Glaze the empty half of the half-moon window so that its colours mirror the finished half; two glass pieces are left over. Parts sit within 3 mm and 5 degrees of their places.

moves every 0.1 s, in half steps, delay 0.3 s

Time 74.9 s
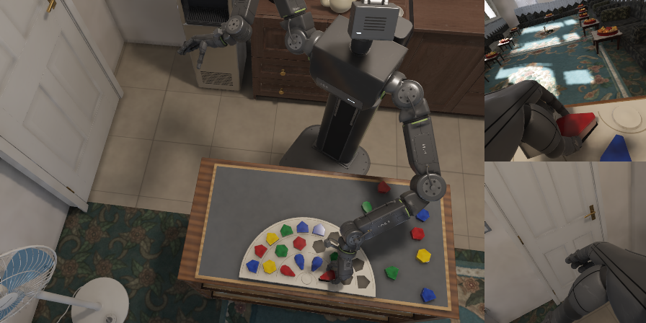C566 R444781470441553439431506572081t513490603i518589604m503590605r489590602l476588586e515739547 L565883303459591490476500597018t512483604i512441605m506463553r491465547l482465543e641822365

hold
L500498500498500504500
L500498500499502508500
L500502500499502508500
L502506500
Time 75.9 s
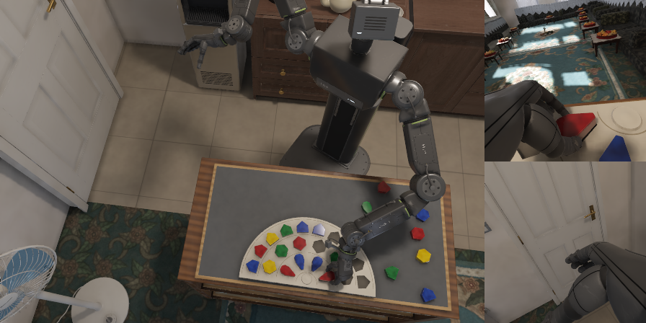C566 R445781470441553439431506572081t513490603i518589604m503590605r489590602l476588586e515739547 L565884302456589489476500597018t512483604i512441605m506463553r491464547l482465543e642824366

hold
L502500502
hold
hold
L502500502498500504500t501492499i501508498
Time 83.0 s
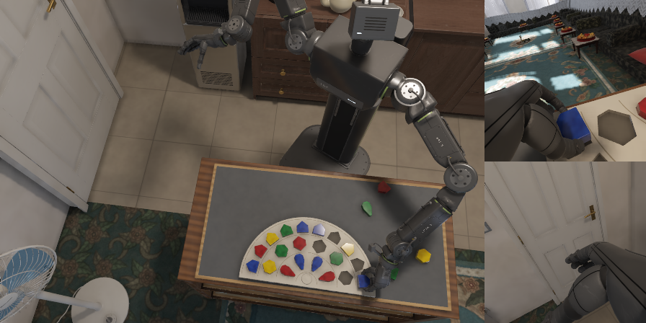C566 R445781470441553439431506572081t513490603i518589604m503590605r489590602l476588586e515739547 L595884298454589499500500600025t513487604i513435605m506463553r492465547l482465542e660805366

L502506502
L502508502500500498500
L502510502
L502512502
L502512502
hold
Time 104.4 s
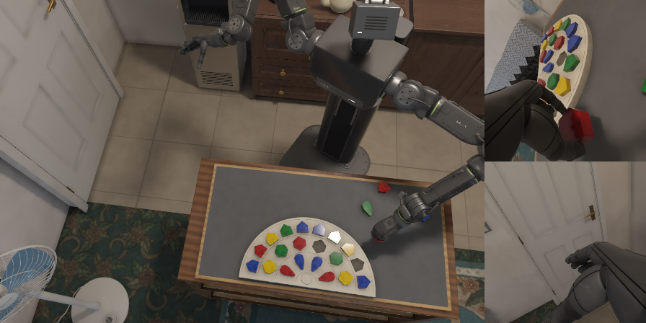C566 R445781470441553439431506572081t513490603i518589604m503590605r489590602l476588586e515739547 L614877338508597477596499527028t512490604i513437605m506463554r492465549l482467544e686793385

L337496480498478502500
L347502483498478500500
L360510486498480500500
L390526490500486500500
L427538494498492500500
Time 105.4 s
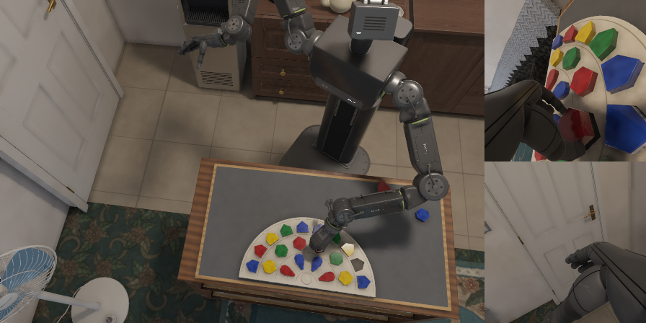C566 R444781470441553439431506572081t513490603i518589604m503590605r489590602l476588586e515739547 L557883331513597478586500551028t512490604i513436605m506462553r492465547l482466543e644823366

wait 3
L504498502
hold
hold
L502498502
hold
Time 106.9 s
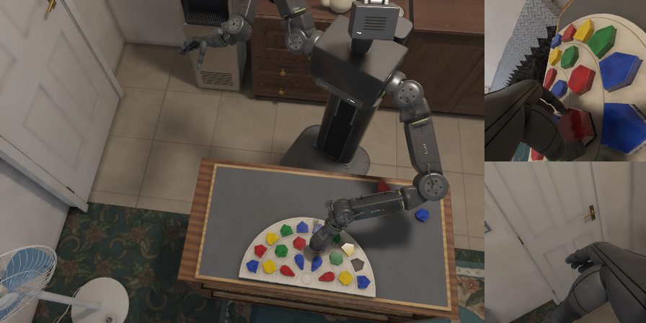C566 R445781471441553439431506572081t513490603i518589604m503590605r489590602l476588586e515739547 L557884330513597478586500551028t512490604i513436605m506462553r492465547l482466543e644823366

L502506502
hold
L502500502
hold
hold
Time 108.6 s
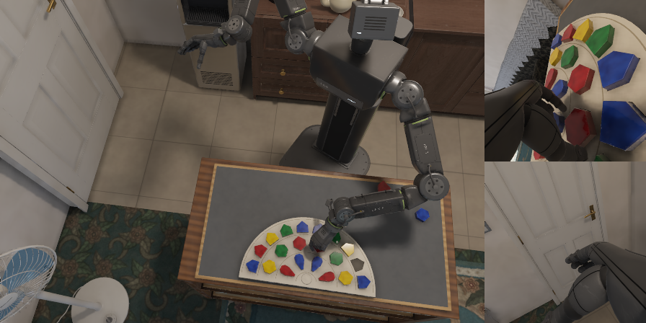C566 R445781470441553439431506572081t513490603i518589604m503590605r489590602l476588586e515739547 L558882331512596475587502550038t512496605i513427605m506463557r492465550l482467546e645823366

L599482577523560526500r500500502l500500502
L593490572525554523500
L590496566526550517500r500500501
L594498570528554513500
L599498577531560509500
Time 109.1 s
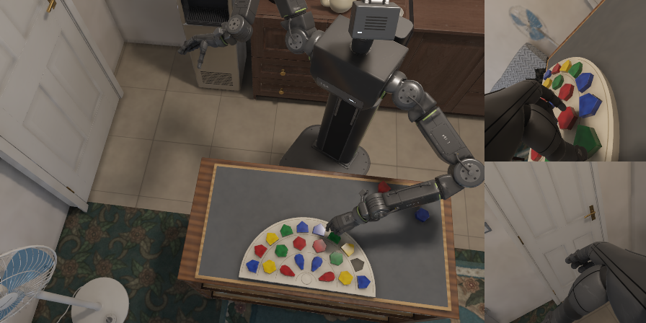C566 R445781471441553439431506572081t513490603i518589604m503590605r489590602l476588586e515739547 L573874344492599485598511518038t512495605i513426605m506464562r492466554l482467549e668809371

L602494587535566504500
L605494591534568496500
L605496591531570486500
L603498589526570477500
L598504588521570469500
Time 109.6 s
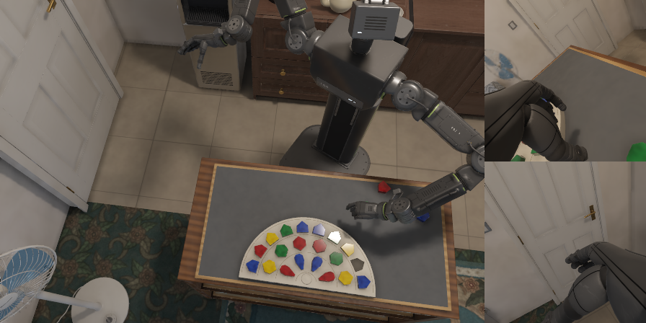C566 R445781470441553439431506572081t513490603i518589604m503590605r489590602l476588586e515739547 L596873363484598514595519476038t512495605i513426605m506464562r492466555l482467550e680800379

L592512584514568464500
L583530577508564463500
L570544567502556468500
L550556547499540476500
L532554531498524484500
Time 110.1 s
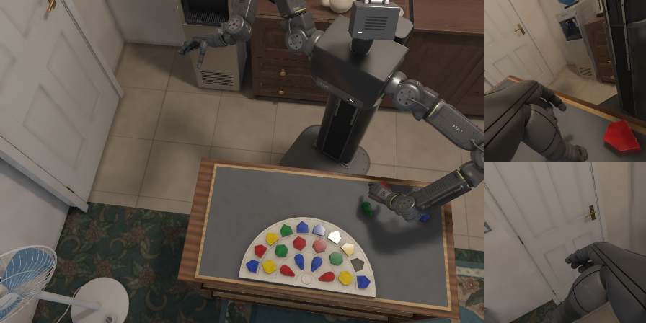C566 R445781470441553439431506572081t513490603i518589604m503590605r489590602l476588586e515739547 L618874382514594530575510435038t512495605i513426605m506464562r492466555l482467550e682798381

L516536514499512492500
L507518507
hold
hold
hold
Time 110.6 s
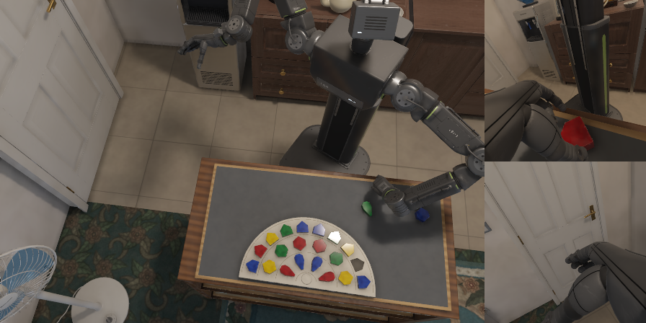C566 R445781470441553439431506572081t513490603i518589604m503590605r489590602l476588586e515739547 L627884389533591525559500419038t512495605i513426605m506464562r492466555l482467550e680803379

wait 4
L498510502500502500500t500497500i500504500
L498520502t500496500i500505500
L498528502
L500526500t500496500i500505500
L500518502t500496500i500505500
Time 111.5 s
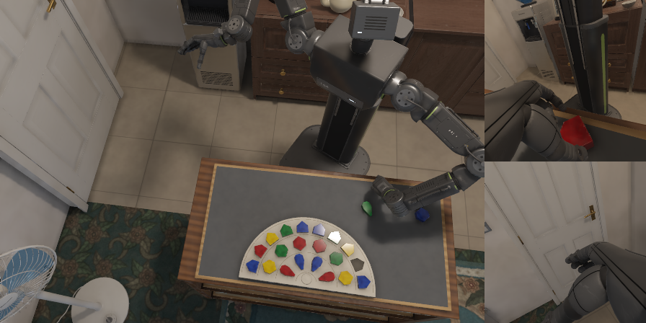C566 R445781470441553439431506572081t513490603i518589604m503590605r489590602l476588586e515739547 L627885390534591525558500419037t512495605i513427605m506464562r492466555l482467550e679804379

Li500505500
Lt500496500i500505500
Lt500499500i500502500
Lt501495499i501505499m500500499r500500499l500500499
Lt501490499i501510498m500500497r500500497l501500498
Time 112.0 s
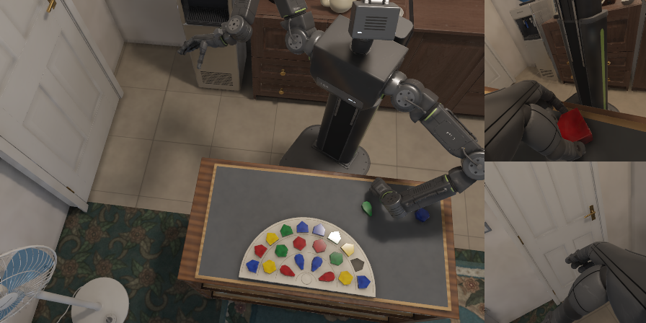C566 R445781470441553439431506572081t513490603i518589604m503590605r489590602l476588586e515739547 L626890390534591525558500418028t512490605i513435605m506464562r492466555l482467550e678807378

L500486500t501489499
L500462498500498500500t501488499i501511499m500500497l501500498
L494440485500484500500m500500497r500500498l500500498
L488428465500462500500r500500498
L480438446500442500500i501511498m500500497r500500498l500500498
L474458432500430500500
L472480427500424500500m500500498r500500498l500499498
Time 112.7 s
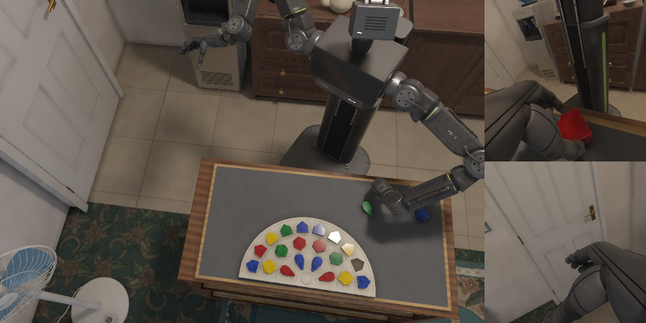C566 R445781470441553439431506572081t513490603i518589604m503590605r489590602l476588586e515739547 L626886389534591525558500419026t513488604i513436605m506463559r492466553l483467548e679804379

L471492425500420500500m500500498r500500498
L473498424500420500500
L474500426498420500500t500489499m500499498r500499498l500499498
L474500426498420500500
L472500427498418500500
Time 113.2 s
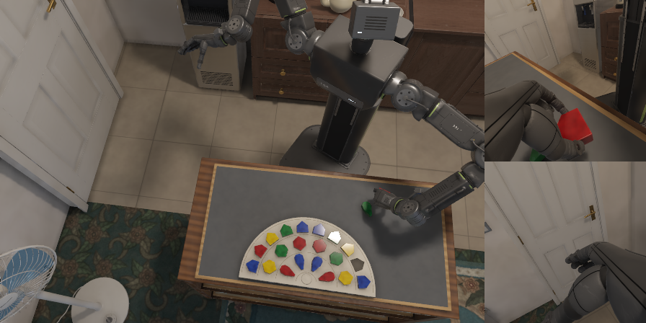C566 R445781470441553439431506572081t513490603i518589604m503590605r489590602l476588586e515739547 L620876375518591538591500458026t513488605i513437606m506463555r492466549l482466545e683797382

L472500429500418500500
L472500429500420500500r499499499
L472500431498420500500
L472500431498420500500
L475500434498422500500
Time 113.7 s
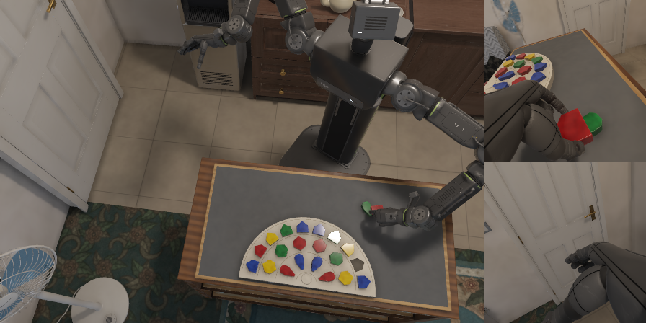C566 R445781470441553439431506572081t513490603i518589604m503590605r489590602l476588586e515739547 L614876361496591542599500511027t512489605i513437605m506462553r492465547l482465543e684795383

L475500440498430500500
L476500446498436500500
L474498451498442500500
L475498455498444502500
L477496454498446502500
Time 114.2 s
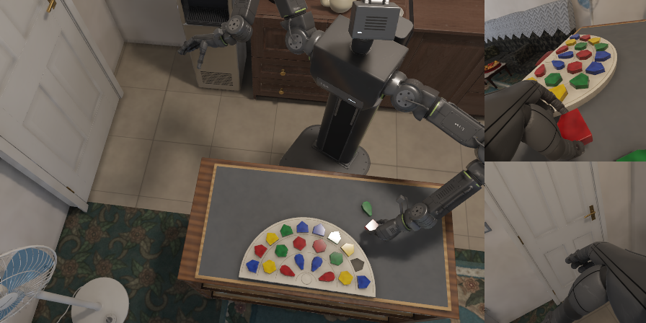C566 R445781470441553439431506572081t513490603i518589604m503590605r489590602l476588586e515739547 L607877344472591532573499568027t512489605i513437605m506462553r491465547l482465543e684795383

L474498449498440502500
L471498441496430500500e471534477
L468498433496422500500e463542472
L466494429494420501500e452548467
L466502433496424500500e444556466
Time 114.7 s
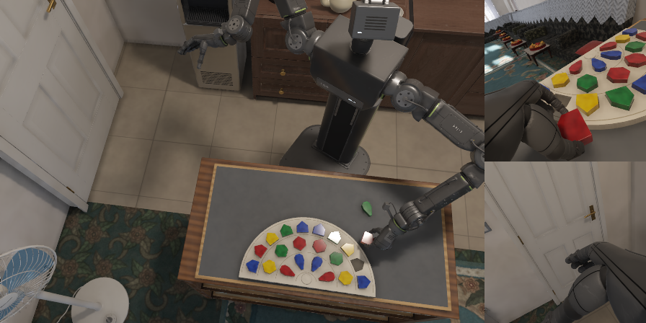C566 R445781470441553439431506572081t513490603i518589604m503590605r489590602l476588586e515739547 L602877334463591519543498590027t512489605i513437605m506462553r491465547l482465543e682799381

L469510441496430500500e436560467
L477528456498446498500t502488498r500499500
L485540472498462498500
L492536487
hold
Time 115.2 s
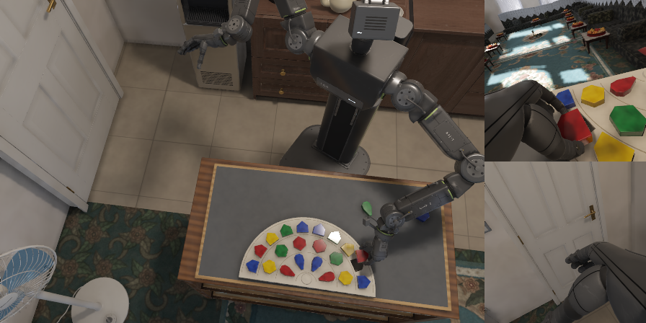C566 R445781470441553439431506572081t513490603i518589604m503590605r489590602l476588586e515739547 L595877319458591496489499599027t512489605i513437605m506462553r491465547l482465543e672809374

hold
hold
hold
hold
L502504502498500500500
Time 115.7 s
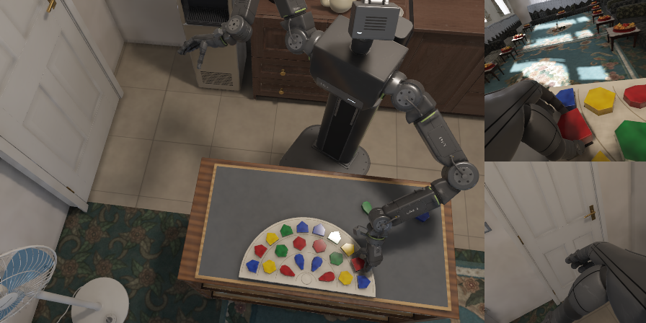C566 R445781470441553439431506572081t513490603i518589604m503590605r489590602l476588586e515739547 L593883313460591486468500595026t513488604i513437605m506462553r491464547l482465543e666816372

L502508502
L502510504
L502510502498500502500
L502510502
L502510502
L500508502
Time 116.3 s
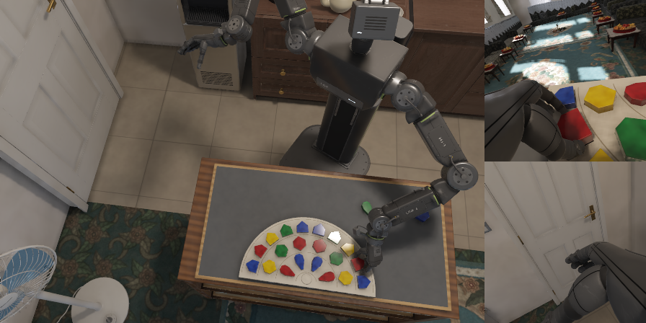C566 R445781470441553439431506572081t513490603i518589604m503590605r489590602l476588586e515739547 L593885313460591486468501595026t513488604i513437605m506462553r491464547l482465543e666816373

Lt500489499
L500500502
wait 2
L500500502498500502500t500494499i500506499
L500500502499500506500t501500500i500500501
L500500502499500506500t500501500i500499500
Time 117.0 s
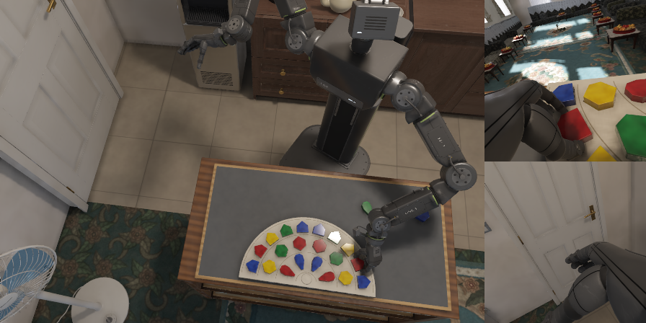C566 R445781470441553439431506572081t513490603i518589604m503590605r489590602l476588586e515739547 L593887313460590485468501595026t513488604i513437605m506462553r491464547l482465543e665817373

L500500502498500504500t500502500i500499500
L500498502t500502500i500498499
L500492502t500503500i500498500
L500474502t500503500i500495500m500501504r500501503l500500501
L502448504t500501500m500500505l500502505
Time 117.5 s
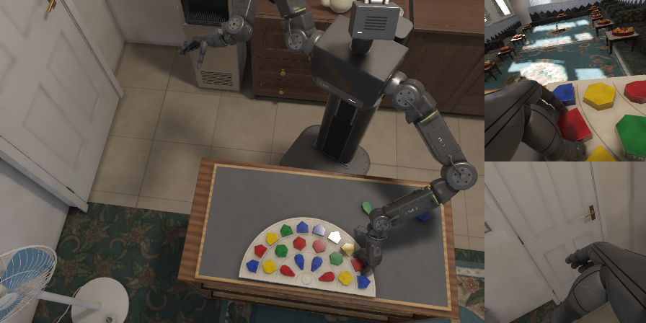C566 R445781470441553439431506572081t513490603i518589604m503590605r489590602l476588586e515739547 L593887313457589484468501595029t513490604i512434606m506462553r491464547l482465543e666818373

L505414508498508496500m500500505r500502506l500501504
L510390513493518493500m500500505r500500503l500501502
L519378522486534485500m500500504r500500503l501501502
L526382531480548480500m500501504r500500502l501501502
L531404539475558477500
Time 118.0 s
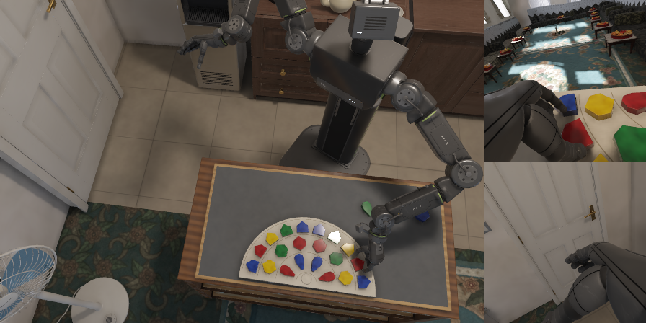C566 R445781470441553439431506572081t513490603i518589604m503590605r489590602l476588586e515739547 L593879314457589484469502595034t513493604i512430606m506463557r491465551l481467547e668814373

L533430543471562479500r500500502l500500501
L533458543470562481500r500500501l500500501
L533478541468562485500
L530492535471556491500r500501501
L525498529475546495500
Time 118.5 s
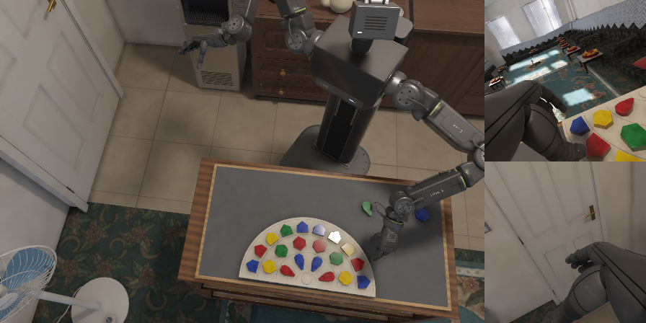C566 R445781471441553439431506572081t513490603i518589604m503590605r489590602l476588586e515739547 L598857320465592484503519598033t513492604i512429606m506464562r492466554l482468549e681798379

L516500520486530498500
hold
hold
hold
hold
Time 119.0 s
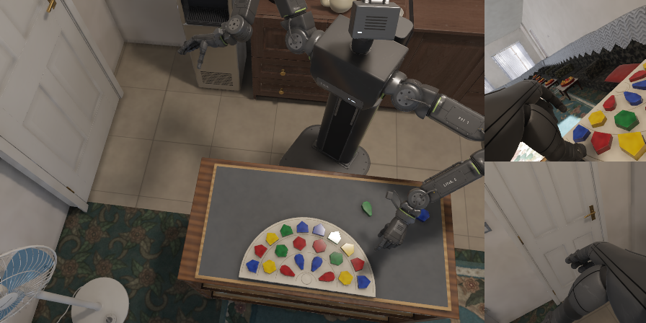C566 R445781471441553439431506572081t513490603i518589604m503590605r489590602l476588586e515739547 L604854326464591478540536584033t513492604i512429606m506464562r492466556l482468550e688788387

hold
hold
hold
hold
hold
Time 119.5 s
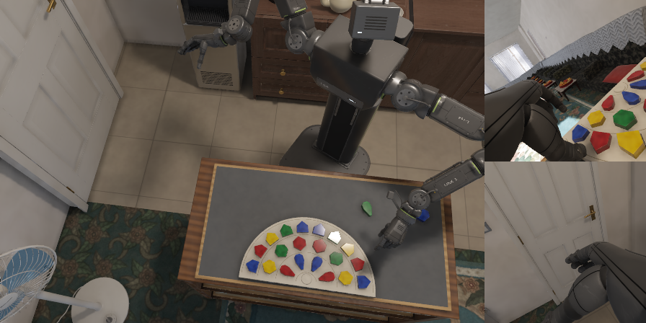C566 R445781470441553439431506572081t513490603i518589604m503590605r489590602l476588586e515739547 L604855327464591479542536583033t513492604i512429606m506464562r492466556l482468550e688788387

hold
hold
hold
hold
hold
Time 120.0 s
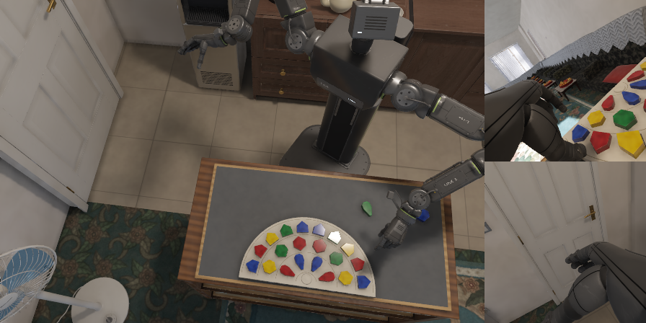C566 R445781470441553439431506572081t513490603i518589604m503590605r489590602l476588586e515739547 L604855327464591479542536583033t513492604i512429606m506464562r492466556l482468550e688788387

done
